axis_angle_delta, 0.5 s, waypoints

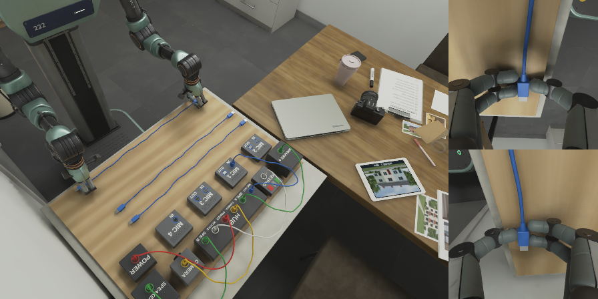R 478 -254 11, 1 -13 -99, 100 3 0, 12, tips 0 -15 130, 12 14 130, -12 14 131. L 432 314 10, -1 13 -99, -100 -7 0, 13, tips 0 16 129, 12 -14 130, -12 -14 131. Base. Camera 1096 -254 1006, -34 42 -84, 69 72 8

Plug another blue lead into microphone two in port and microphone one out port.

right position: 0.0 0.0 0.0; gripper: 1.1; thumb: 0.0 -0.2 0.0; index: 0.0 -0.9 0.0; middle: 0.0 0.1 0.0
left position: -0.1 0.0 -0.1; rotation: 0.22 0.97 -0.14 0.2; gripper: 1.2; thumb: 0.0 0.2 0.0; index: 0.0 0.6 0.1; middle: 0.0 -0.1 0.0
base: 0.0 0.0 0.0
